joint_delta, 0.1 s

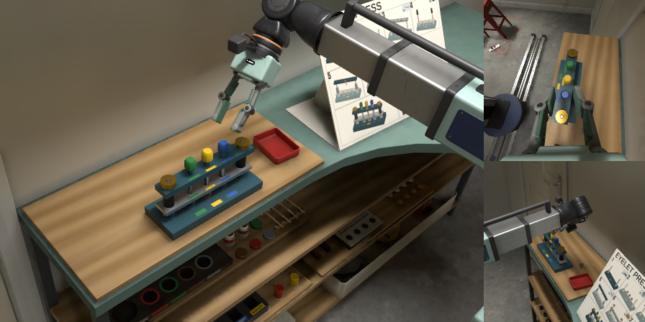R joints -5 95 100 100 43 -97 -91, 675 212 197, -13 67 -73, 98 20 0, 32. Torso joints 641. Camera 59 795 842, 53 -54 -66, -67 -74 7

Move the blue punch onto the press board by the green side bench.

R500461499499501530478500
